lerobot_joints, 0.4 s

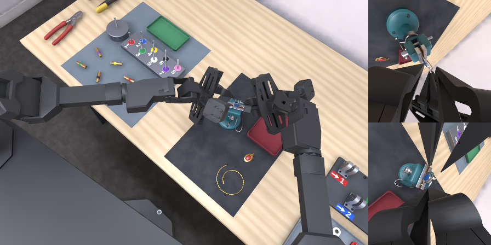R joints 27 38 59 22 58 47, 583 -133 137, 25 49 -84, 40 74 55, 0. L joints 48 54 40 -3 28 -49, 560 -87 136, 57 -62 -54, 74 11 66, 20. Camera 209 -135 771, 33 17 -93, 55 -84 4
{"right_j1.pos": 26.7, "right_j2.pos": 37.5, "right_j3.pos": 58.7, "right_j4.pos": 22.2, "right_j5.pos": 57.9, "right_j6.pos": 47.3, "right_grip.pos": 0, "left_j1.pos": 48.4, "left_j2.pos": 53.9, "left_j3.pos": 40.2, "left_j4.pos": -2.5, "left_j5.pos": 28.4, "left_j6.pos": -49.0, "left_grip.pos": 30}

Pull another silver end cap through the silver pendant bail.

{"right_j1.pos": 26.8, "right_j2.pos": 37.6, "right_j3.pos": 58.5, "right_j4.pos": 22.3, "right_j5.pos": 58.0, "right_j6.pos": 47.3, "right_grip.pos": 0, "left_j1.pos": 48.5, "left_j2.pos": 54.9, "left_j3.pos": 38.1, "left_j4.pos": -2.3, "left_j5.pos": 29.6, "left_j6.pos": -49.0, "left_grip.pos": 21}
